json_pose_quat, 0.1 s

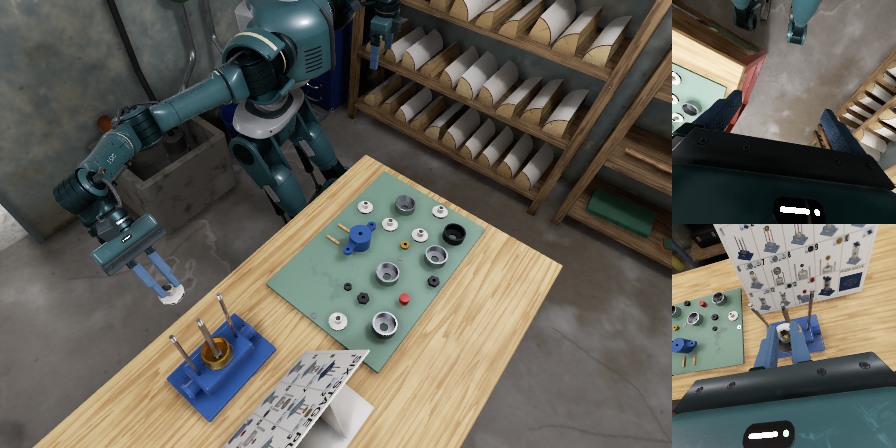R 193 -786 278, 72 -19 -67, -25 -97 0, 17. L 271 98 273, 0 0 -100, 0 100 0, 110. Base. Camera 599 -1000 937, -23 56 -79, 91 41 2
{"right": {"position": [0.193, -0.786, 0.278], "rotation": [0.051, 0.906, -0.115, 0.404], "gripper": 0.017}, "left": {"position": [0.271, 0.098, 0.273], "rotation": [0.000, 0.000, -1.000, 0.000], "gripper": 0.110}, "base": [0.000, 0.000, 0.000]}

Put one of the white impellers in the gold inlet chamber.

{"right": {"position": [0.201, -0.789, 0.278], "gripper": 0.015}}
